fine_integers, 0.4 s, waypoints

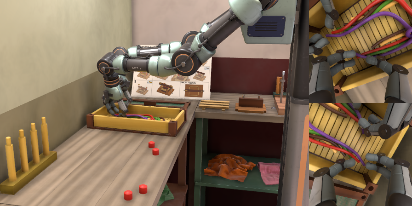R 635 -63 845, 2 31 -95, 88 45 16, 21, tips 0 -19 130, 12 18 131, -12 19 130. L 598 20 844, -2 -31 -95, -82 55 -16, 21, tips 0 20 129, 12 -18 131, -12 -19 131. Base. Camera 118 1386 1278, 22 -94 -26, -97 -23 0
63487,-6337,84494,-15186,-25514,-4186,2085,0,-1942,12953,1152,1846,13056,-1152,1861,13043,59805,2047,84449,13529,-26245,3982,2126,0,2001,12934,1151,-1811,13073,-1152,-1858,13052,0,0,0

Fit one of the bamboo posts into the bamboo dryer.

62609,-7999,91113,-13781,-26734,-3770,2082,0,-1971,12948,1151,1839,13087,-1151,1871,13035,59604,3557,90687,12959,-26529,3837,2148,0,1982,12930,1152,-1856,13039,-1151,-1846,13049,3,6,-1
